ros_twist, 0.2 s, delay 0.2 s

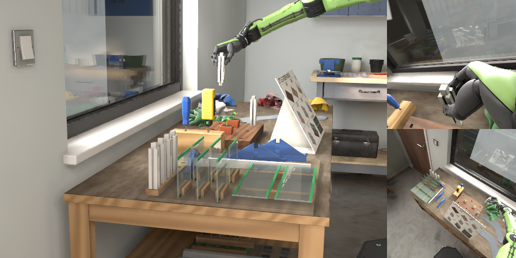R 322 -814 295, 72 16 -68, 21 -98 0, 20, tips 15 29 124, 24 63 125, 6 63 125, -10 43 56. Base. Camera 2380 111 451, -87 -45 -19, -46 89 0

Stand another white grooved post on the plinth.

twist: {linear: {x: 0.002, y: 0.000, z: -0.103}, angular: {x: 0.00, y: 0.00, z: 0.00}}
gripper: {position: 0.005}
thumb: {thumb_x: 0.000, thumb_y: 0.000, thumb_z: 0.000}
index: {index_x: 0.000, index_y: 0.000, index_z: 0.000}
middle: {middle_x: 0.000, middle_y: 0.000, middle_z: 0.000}
ring: {ring_x: 0.000, ring_y: 0.000, ring_z: 0.000}
cmd_vel: {linear: {x: 0.000, y: 0.000}, angular: {z: 0.00}}
